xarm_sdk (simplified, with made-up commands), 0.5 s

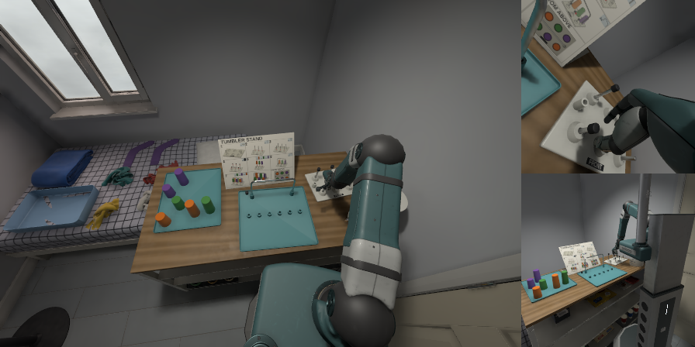R 652 -56 101, 6 -24 -97, 98 22 0, 17, tips 15 25 125, 15 69 126, 6 44 75. Base. Camera 13 188 959, 60 12 -79, 20 -98 0
arm.set_servo_cartesian([652.1, -55.7, 101.3, 179.8, 14.2, 102.4])
arm.set_gripper_position(149)
arm.move_thumb(14.6, 24.7, 124.7)
arm.move_index(15.2, 69.3, 125.8)
arm.move_middle(6.2, 43.7, 75.2)
base.move(0.0, 0.0, 0.0)

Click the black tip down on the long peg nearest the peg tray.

arm.set_servo_cartesian([652.1, -55.7, 101.3, 179.8, 14.1, 102.4])
arm.set_gripper_position(850)
arm.move_thumb(15.4, -12.2, 122.7)
arm.move_index(23.8, 106.3, 124.0)
arm.move_middle(6.9, 104.9, 125.7)
